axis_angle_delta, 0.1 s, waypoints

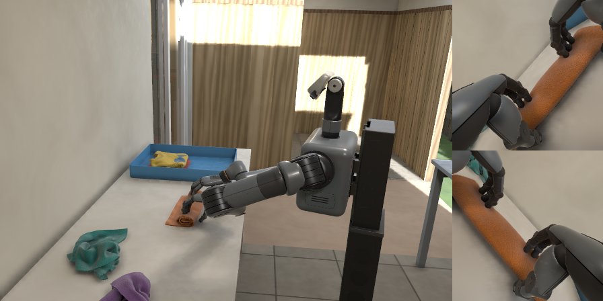R 620 -155 830, 40 10 -91, 77 50 39, 54, tips 16 12 123, 27 82 124, 6 83 124, -16 82 121. L 574 10 830, 39 11 -91, -92 4 -39, 54, tips 16 -11 123, 27 -83 125, 6 -82 125, -16 -82 121. Base. Camera -96 1387 1605, 34 -89 -30, -93 -37 3

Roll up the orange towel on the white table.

right position: 0.0 0.0 -0.3; rotation: 0.09 0.99 -0.15 0.3; gripper: 4.8; thumb: 0.1 0.7 0.0; index: 0.0 -0.4 0.0; middle: 0.0 -0.1 0.0; ring: 0.1 -0.5 0.0
left position: 0.1 0.1 -0.3; rotation: 0.50 -0.87 0.05 0.6; gripper: 4.8; thumb: 0.1 -0.7 0.0; index: 0.0 0.4 0.0; middle: 0.0 0.0 0.0; ring: 0.1 0.5 0.0
base: 0.0 0.0 0.1
